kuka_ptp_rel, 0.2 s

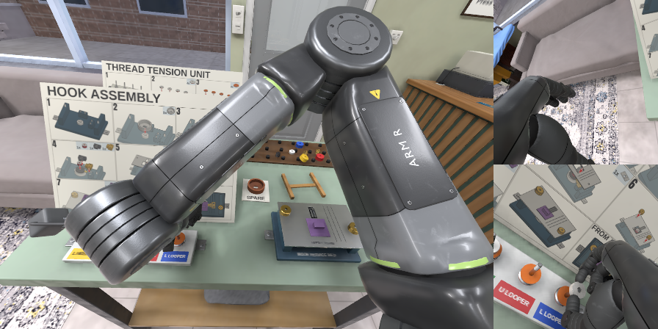R joints 132 12 -107 126 -94 91 -43, 385 -34 52, 0 0 -100, 89 -47 0, 8, tips 17 30 106, 18 63 108, 6 43 68, -10 41 60, -21 40 55. L joints 132 68 -67 100 92 -109 32, 419 370 312, 0 0 -100, -100 0 0, 96, tips 15 12 123, 21 -106 124, 4 -106 125, -13 -107 122, -28 -104 102. Torso joints 184. Base. Head -29 32. Camera 153 -41 415, 65 -41 -64, -48 -87 8

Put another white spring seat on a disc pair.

R: PTP_REL {A1 -1.44, A2 -0.54, A3 -1.38, A4 0.37, A5 -1.93, A6 -0.54, A7 1.38}
R: GRIP(6.1)
